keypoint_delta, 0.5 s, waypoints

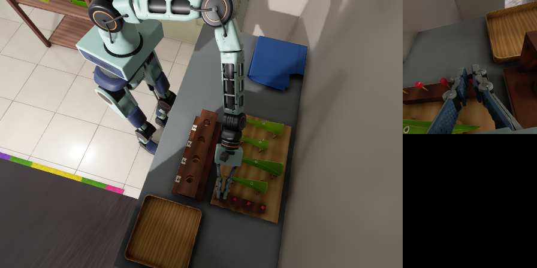R 109 857 83, -12 54 -84, -99 1 15, 11. Base. Camera 950, 3 94 35, 100 -4 0

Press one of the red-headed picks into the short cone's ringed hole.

R500487500490501501511501498 B500500500
